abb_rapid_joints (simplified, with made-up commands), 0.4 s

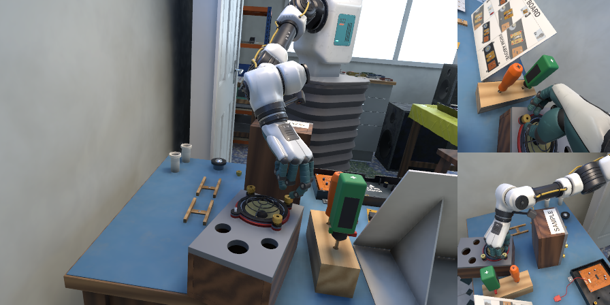R joints 36 42 57 52 -67 -32, 536 -563 158, 0 0 -100, 99 14 0, 21, tips 15 29 124, 24 65 126, 6 65 125, -10 41 66, -21 39 59. Torso joints 440. Base. Camera 986 -962 456, -82 45 -36, 46 89 7
MoveAbsJ [35.6,42.4,57.2,52.4,-67.3,-31.9], v10, fine, tool0;
g_MoveTo 21.4;
Set_thumb [15.1,28.7,124.2];
Set_index [23.7,65.4,125.5];
Set_middle [6.3,64.9,125.0];
Set_ring [-10.1,40.6,66.0];
Set_little [-21.5,39.2,59.2];
Set_torso [439.7];
Set_base [0.0,0.0,0.0];

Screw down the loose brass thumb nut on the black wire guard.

MoveAbsJ [35.9,41.9,55.7,52.3,-66.4,-32.9], v20, fine, tool0;
g_MoveTo 19.7;
Set_thumb [15.1,29.7,124.2];
Set_index [23.7,64.4,125.6];
Set_middle [5.8,64.4,125.3];
Set_ring [-10.2,40.6,66.1];
Set_little [-21.2,39.1,59.1];
Set_base [0.1,0.0,0.0];
